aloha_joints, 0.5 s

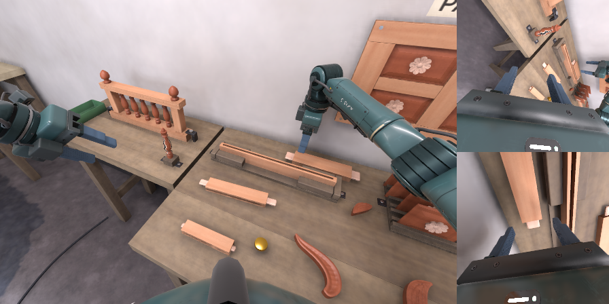R joints 72 22 -55 48 -120 99 134, 619 -247 94, -1 1 -100, -91 42 1, 78. L joints 28 71 -13 119 -91 75 50, 447 288 207, 43 -43 -79, 13 -84 53, 62. Torso joints 348. Base. Head 0 42. Camera 113 0 503, 74 0 -67, 0 -100 0
[0.492, 1.240, -0.225, 2.082, -1.580, 1.310, 0.872, 0.56, 1.265, 0.382, -0.957, 0.846, -2.103, 1.732, 2.332, 0.71, 0.348, 0.000, 0.000, 0.000, 0.000, 0.733]

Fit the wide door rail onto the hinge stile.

[0.492, 1.240, -0.225, 2.082, -1.579, 1.310, 0.871, 0.56, 1.239, 0.374, -0.965, 0.822, -2.115, 1.687, 2.341, 0.71, 0.348, 0.000, 0.000, 0.000, 0.001, 0.731]
